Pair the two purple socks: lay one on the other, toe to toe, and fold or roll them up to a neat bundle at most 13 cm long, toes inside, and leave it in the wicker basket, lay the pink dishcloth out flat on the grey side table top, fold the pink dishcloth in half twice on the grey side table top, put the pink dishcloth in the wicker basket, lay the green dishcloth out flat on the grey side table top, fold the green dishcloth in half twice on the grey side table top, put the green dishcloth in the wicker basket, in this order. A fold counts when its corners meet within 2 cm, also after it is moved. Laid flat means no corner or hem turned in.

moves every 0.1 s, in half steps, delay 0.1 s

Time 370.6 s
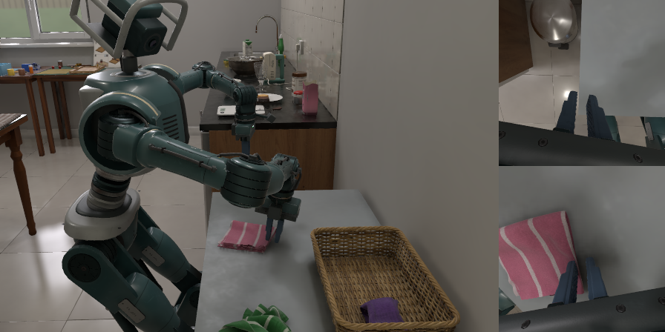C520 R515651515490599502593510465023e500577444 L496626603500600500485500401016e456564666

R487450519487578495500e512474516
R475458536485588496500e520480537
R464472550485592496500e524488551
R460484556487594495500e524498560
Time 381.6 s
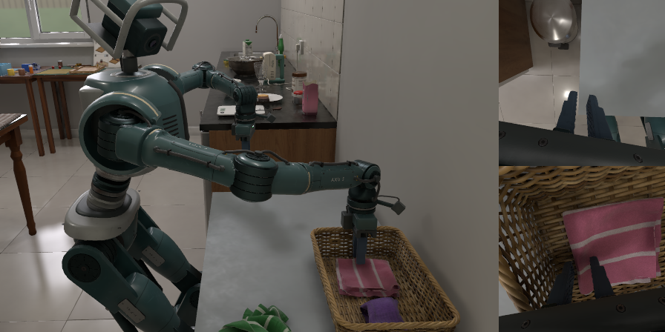C520 R566649486500600493502493400024e503579452 L496626603500600500485500401016e456565666

R498456501504500500500
R497434488504500500500
R493424477504500500500
R488428459504500500500
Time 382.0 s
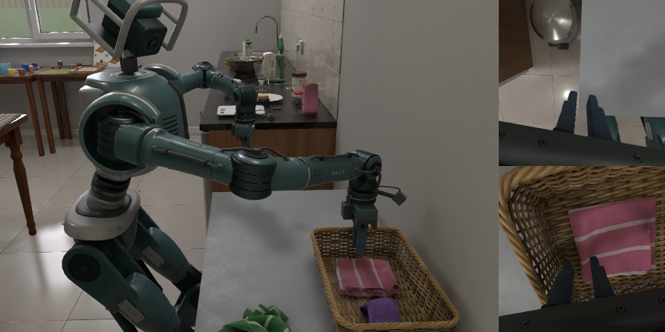C520 R566641486500600496502496400024e502576449 L496626603500600500485500401016e456565666

R482436449504500500500e475466447
R483450450
R488462459503500501500
R493480477
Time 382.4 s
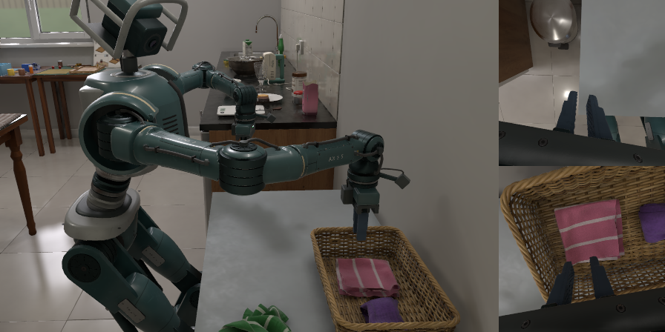C520 R563626475500600499502499400024e497569437 L496626603500600500485500401016e456565666

hold
hold
hold
R496520491500500500488
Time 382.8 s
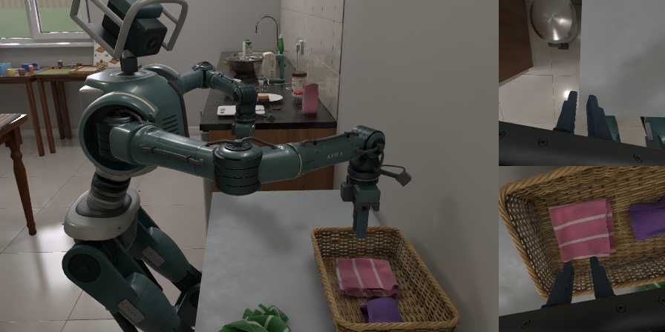C520 R562625473500600500502500400024e496569437 L496626603500600500485500401016e456565666

R491542480
R489558472
R488560470
R489564472
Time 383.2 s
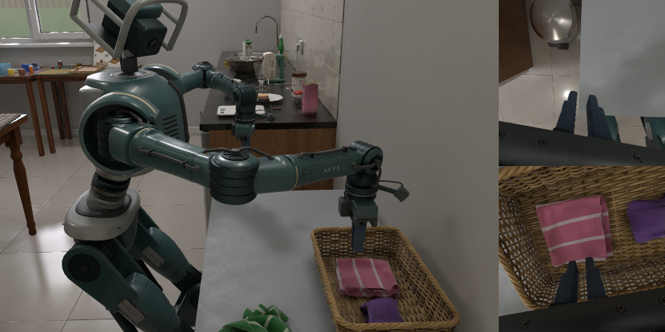C520 R560635468500600500502500400012e494573433 L496626603500600500485500401016e456565666

R490566474
R490566478e489520492
R488562479
R488548479
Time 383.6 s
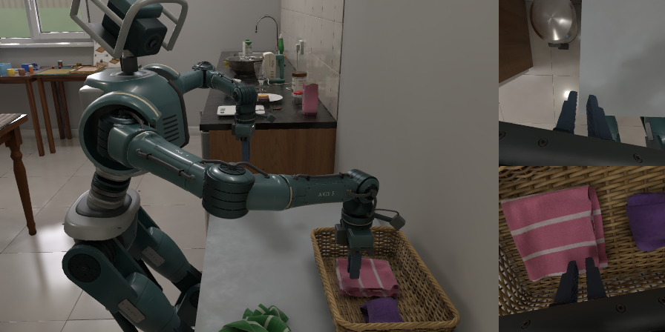C520 R558647464500600500502500400012e492577432 L496626603500600500485500401016e456564666

R487532477
R491514486
R496500495
R499478498
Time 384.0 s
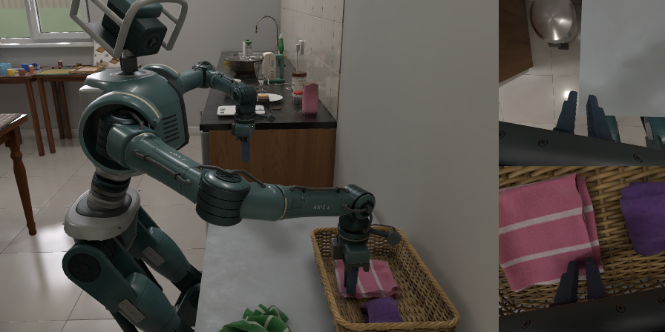C520 R556653460500600500502500400012e489580429 L496626603500600500485500401016e456564666

R502448499
R511422499
R518412496
R522418494
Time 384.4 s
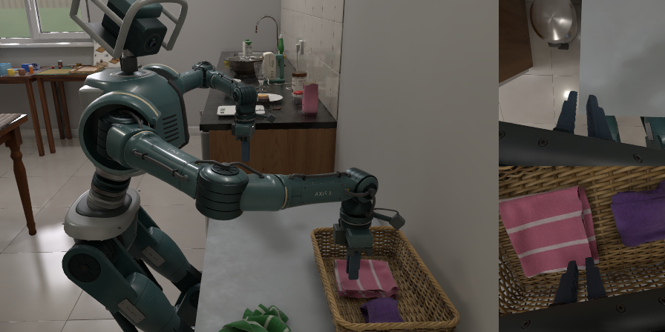C520 R558638459500600500502500400012e490574429 L496626603500600500485500401016e456564666

R518436496e511472508
R513464499e511478508
R504490500
hold
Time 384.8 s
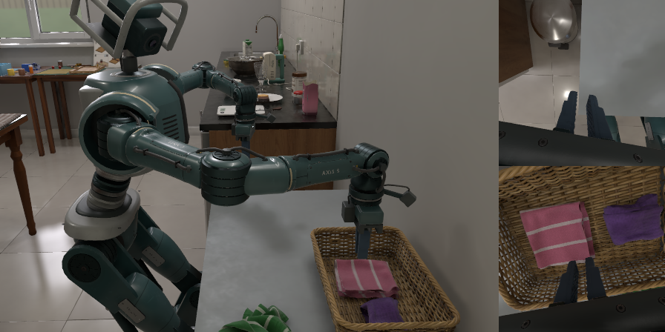C520 R561630459500600500502500400012e491570430 L496626603500600500485500401016e456565666

hold
R505522497503500501512
R512546497506500499500
R514560498509500500500
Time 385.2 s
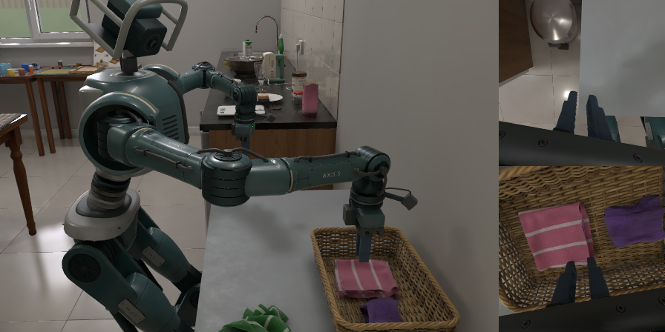C520 R562634458500600502502502400024e492573431 L496626603500600500485500401016e456565666

R516564497509500500500
R514566498508500498500
R512564497506500499500
R506554499
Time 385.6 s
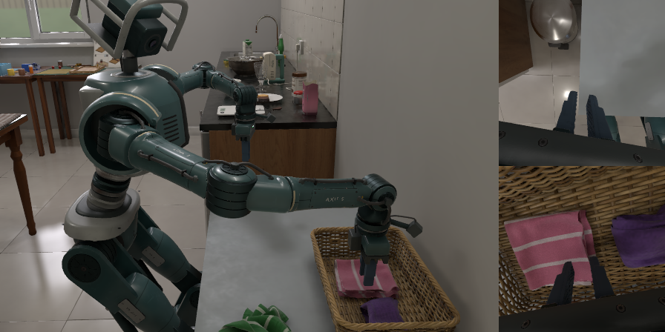C520 R565648458500600509502509400024e493580434 L496626603500600500485500401016e456565666

R503540501
R502520499
hold
hold
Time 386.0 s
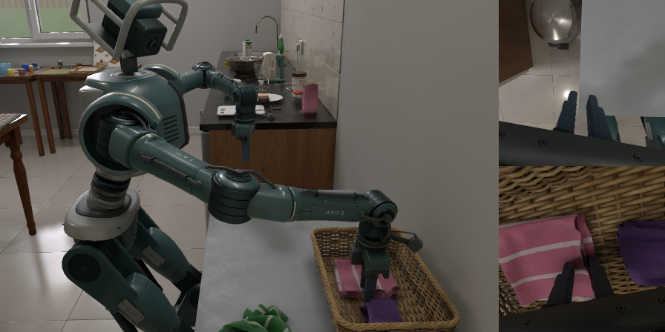C520 R565653458500600509502509400024e494582436 L496626603500600500485500401016e456565666

R500502500
R500502500500500500494
R499502503503500501500
R498500505504500500493
R499500507506500499500
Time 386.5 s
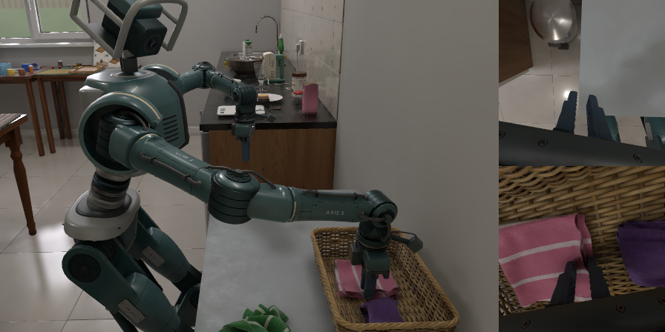C520 R565653458500600510502510401014e494582436 L496626603500600500485500401016e456565666

R500500509509500500494
R501500506507500501494
R500502504504500500500
R499504503504500500500
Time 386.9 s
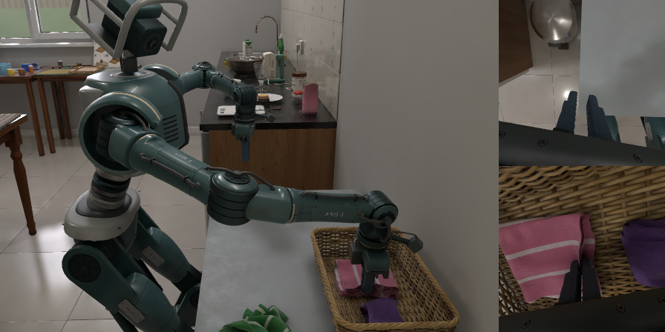C520 R565652460500599515502515401004e493583436 L496626603500600500485500401016e456565666

R499504503504500500500
hold
R501502502
R500490504
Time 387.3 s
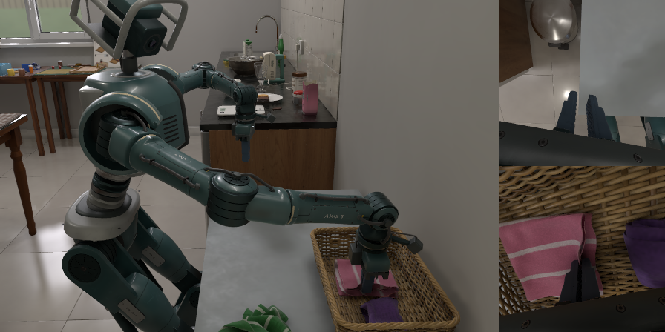C520 R565653460500599517502517402003e493583435 L496626603500600500485500401016e456565666

R500478509
R500470509500500500495
R499470507e502480495
R500480504
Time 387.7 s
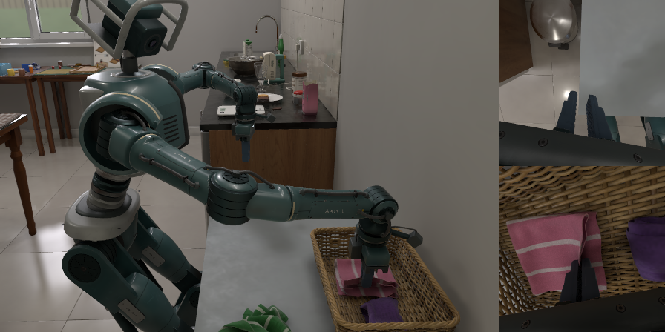C520 R565648462500599517502517401002e493580434 L496626603500600500485500401016e456565666

R501494502
hold
hold
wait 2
R499488498
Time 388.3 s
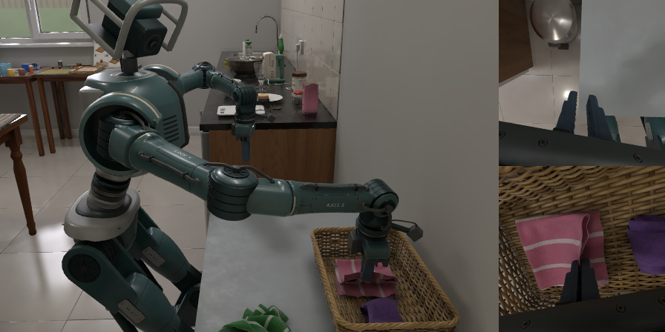C520 R565647462500599517502517401002e493580434 L496626603500600500485500401016e456565666

R497474499497500499500
R496468500496500500500
R496472500496500500500
R497482499
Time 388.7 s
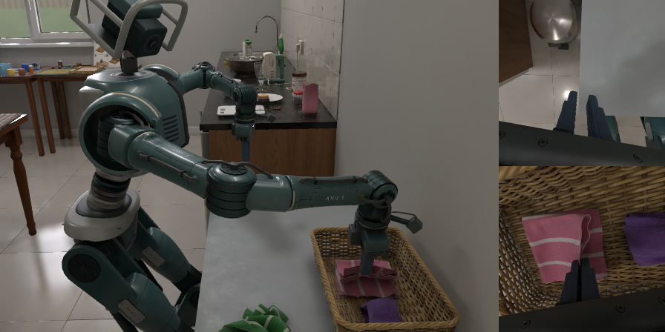C520 R564641462500599515502515401002e493577433 L496626603500600500485500401016e456565666

R499494498498500501500
R500500500
hold
hold
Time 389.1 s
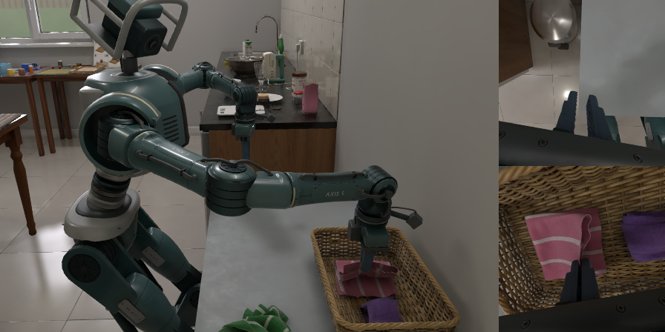C520 R564640462500599514502514401002e493577433 L496626603500600500485500401016e456565666

hold
R500514496
R501530493503498501500
R502538490504500500500
R500538491
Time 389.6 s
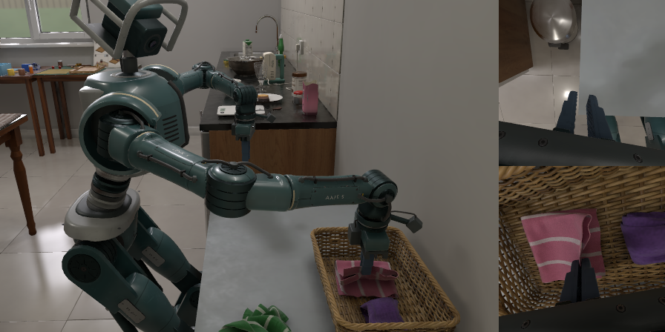C520 R564644461499599515503515401002e493579433 L496626603500600500485500401016e456565666

R500536491502500499500
R501530493502500499500
R500518496502500499500
R499506498502500499512
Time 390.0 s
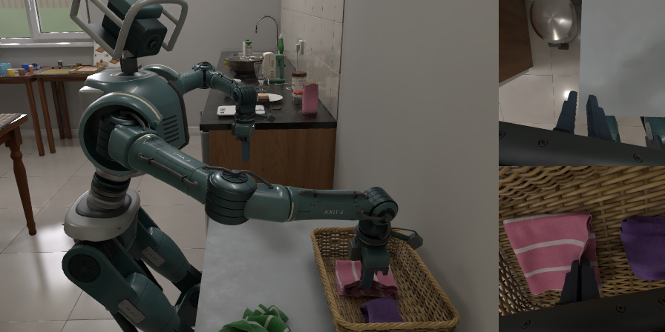C520 R564651459500599517502517401002e492582434 L496626603500600500485500401016e456565666

R500498500
hold
hold
R499498498498500501500
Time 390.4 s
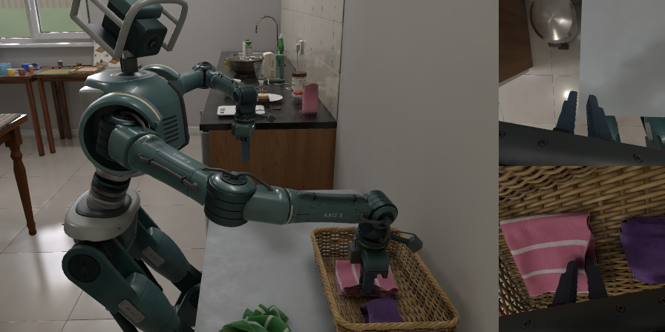C520 R564651459500598518502518402014e492582434 L496626603500600500485500401016e456565666

R499500489494500501500
R501502479489500501500
R501502473487500500500
R499498474487500500500
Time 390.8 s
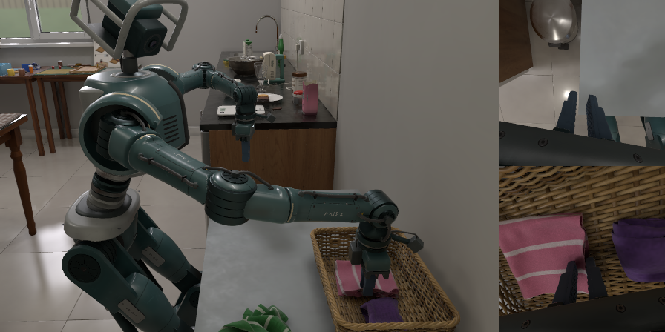C520 R564651456500599511502511401014e493581434 L496626603500600500485500401016e456565666

R495474485487500500500
R490452502489500501500e493468486
R475462523491500500500
R461490534494500501500
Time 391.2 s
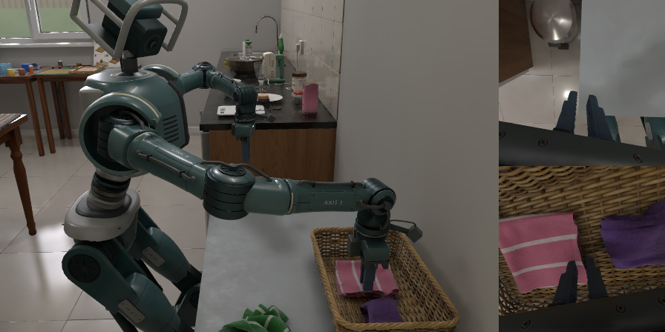C520 R562644456500600503502503400014e491577431 L496626603500600500485500401016e456565666

R461518529496500500500
R472534515
R484544503498500501500
R495542494
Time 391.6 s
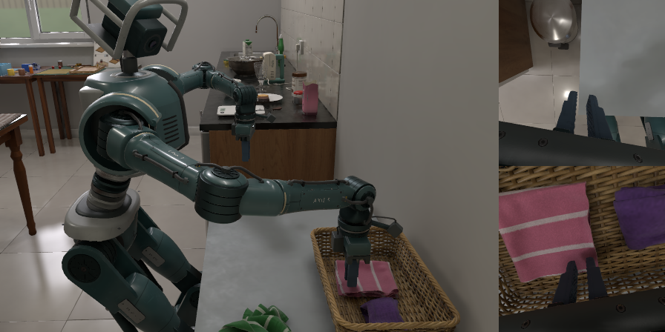C520 R555650459500600500502500400014e489579428 L496626603500600500485500401016e456565666

R500526496
R501504497
R501480497
R502450499
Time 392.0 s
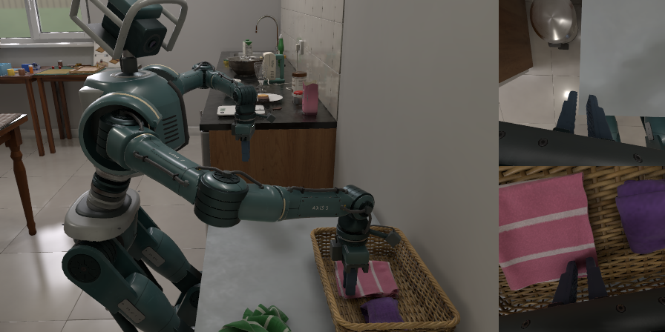C520 R555652459500600500502500400014e489580428 L497626603500600500485500401016e456565666

R509422500e502462495
R518410500
R522418501
R519434502
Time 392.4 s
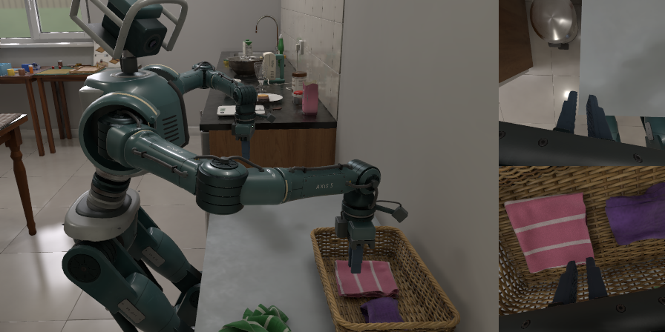C520 R559634459500600500502500400014e490572429 L496626603500600500485500401016e456565666

R511464499
R504488500
hold
R500500500
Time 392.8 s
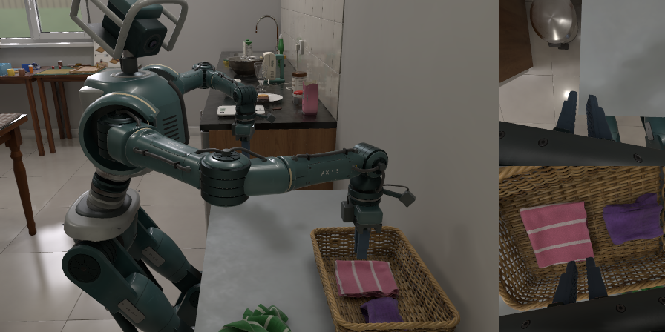C520 R560630459500600500502500400014e491571430 L496626603500600500485500401016e456565666

R497496499500494500516
R487480495500468500500
R472464491500440500500
R449462486499418498500
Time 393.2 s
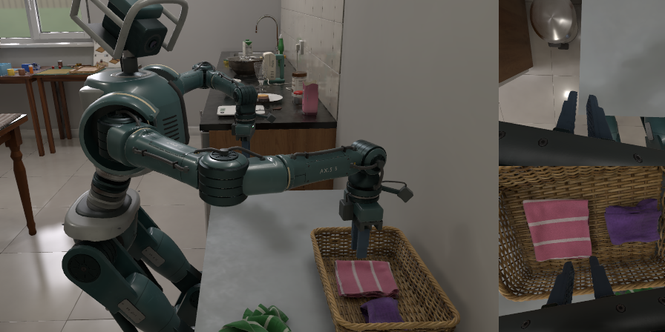C520 R557625458500600500525500403030e489569427 L497626603500600500485500401016e456565666

R434472482497406499500e450484450
R426486479498400501500e444490451
R422496479499398503500e443494454
R420504480498398501500e438498456
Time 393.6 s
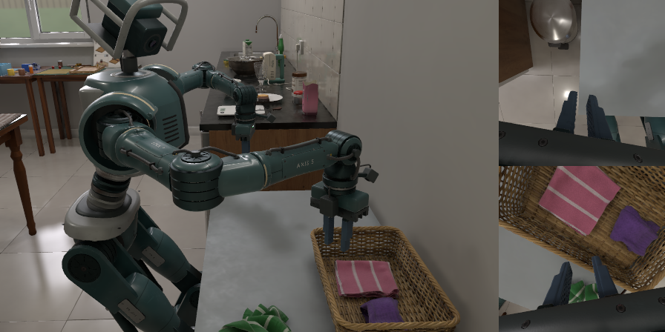C520 R542622454500600499583500444030e477567416 L496626603500600500485500401016e456565666

R422504479498398501500e437502461
R422504479498398501500e434500463
R422504479498398501500e435498469
R424504478498400501500
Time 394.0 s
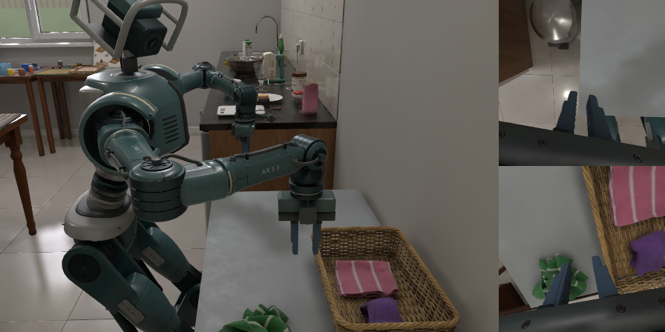C520 R527622450501600499600499507030e466567410 L496626603500600500485500401016e456565666

R424510478497400504500
R426522479497398504500
R432532481497398504500
R438544481499398503500
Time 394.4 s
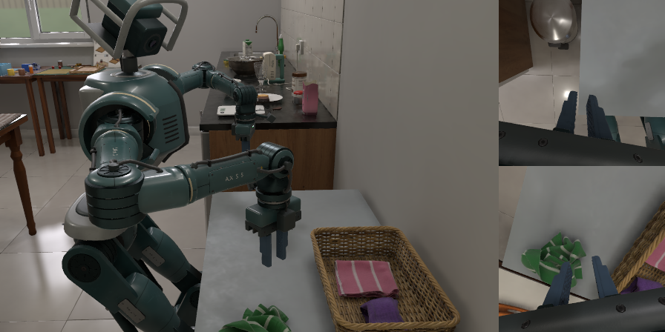C520 R509627445500600498561502579030e447567403 L496626603500600500485500401016e456565666

R446552483499400503500
R456552487498412501500
R466544489498428501500
R481526493498458501500
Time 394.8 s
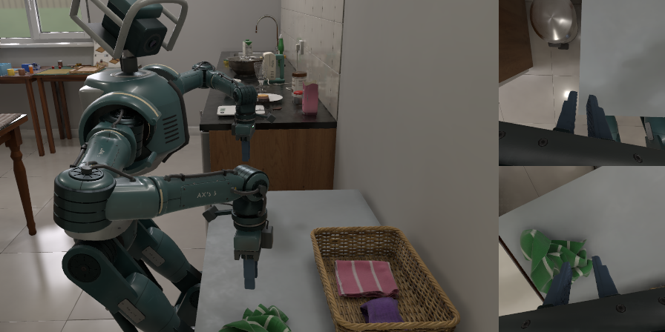C520 R499637442500600497500503600030e438567402 L496626603500600500485500401016e456565666

R493510499
hold
hold
R501524502500504500500
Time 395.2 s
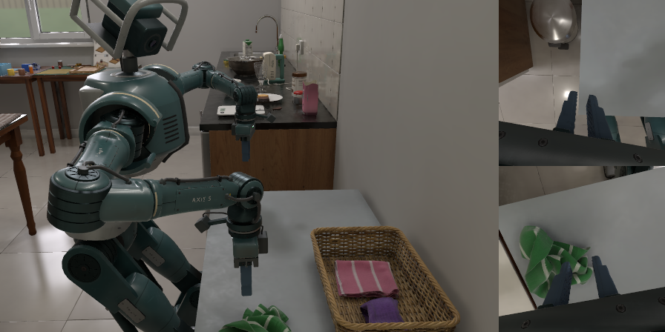C520 R498638442500600497494503600030e438567402 L496626603500600500485500401016e456565666

R501550506500508500500
R500566509501510502500
R499566507500510500500
R498556505
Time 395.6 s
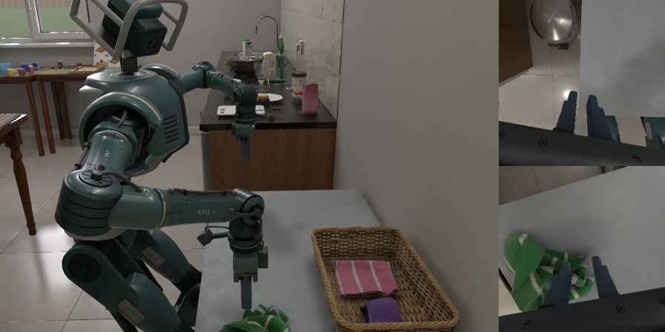C520 R498651443499600497500503600030e442570402 L496626603500600500485500401016e456565666

R499544503
R500524500
hold
hold
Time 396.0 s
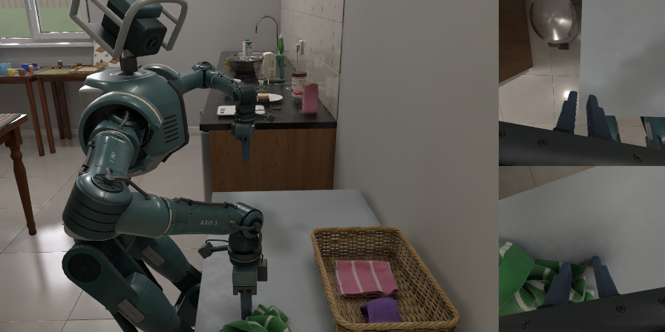C520 R498655444501600496501504600030e444571403 L496626603500600500485500401016e456564666

R497510495501500502490
R498510490501500502482
R499510489501500502500
R498510492499500503491
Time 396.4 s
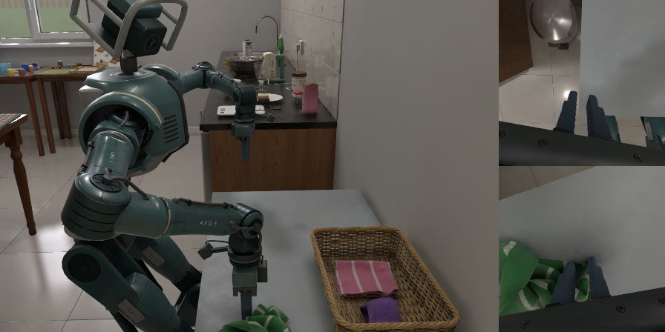C520 R498655442500600496501504600013e443570402 L496626603500600500485500401016e456565666

R498508492498500501493
R497508495498500501495
R497504495
R497502495499500503500
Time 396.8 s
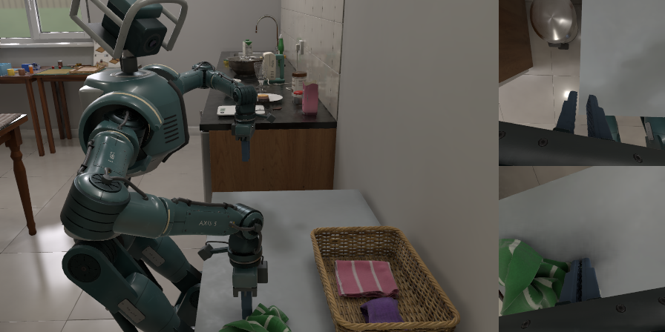C520 R498655441501600494501506600003e443570402 L496626603500600500485500401016e456565666

R497502495
R498498496
R497484495
R499466494
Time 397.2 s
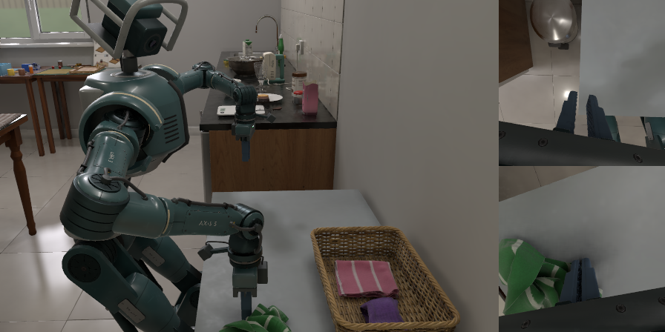C520 R498654440500600494501506600003e442570402 L496626603500600500485500401016e456565666

R499454494
R499454494
R500470496
hold
